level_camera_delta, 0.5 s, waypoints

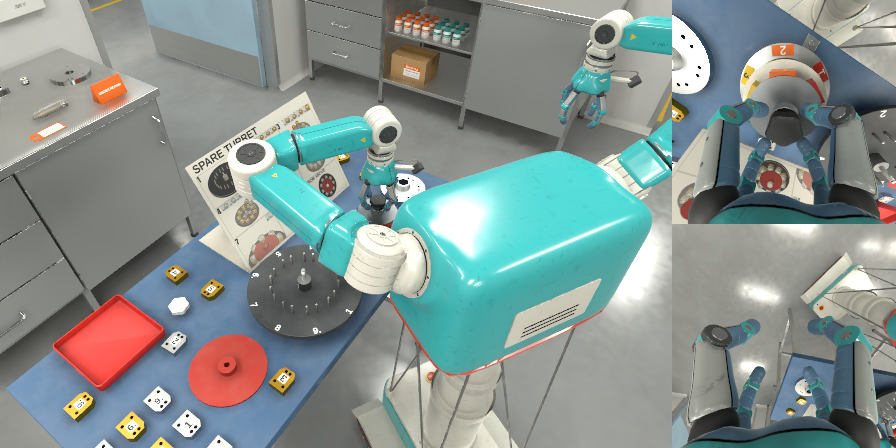R 591 639 1024, 0 100 0, -91 0 -40, 71, tips 0 -42 123, 42 0 123, 0 42 123, -42 0 123. L 90 775 871, 1 100 1, 61 0 -79, 49, tips 0 31 123, 31 0 123, 0 -31 123, -31 0 123. Base. Camera 908, -1 70 71, 100 2 0

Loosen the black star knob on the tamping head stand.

R500500500500500500499t500500500i500500500m500500500r500500500 L500500500501628501500t500500500i501500500m500500500r499500500 B500500500
